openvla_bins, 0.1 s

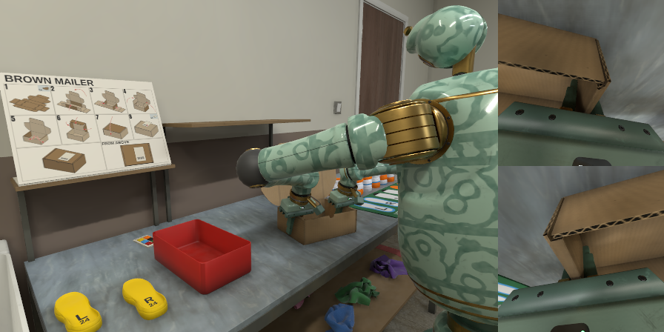R 345 204 1114, -9 91 42, -90 11 -42, 9. L 151 222 1013, -12 90 41, -91 7 -42, 15. Base. Camera 422, -2 -99 -17

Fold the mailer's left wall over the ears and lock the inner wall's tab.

128 128 128 128 128 128 1 127 128 128 126 127 133 64 128 128 128
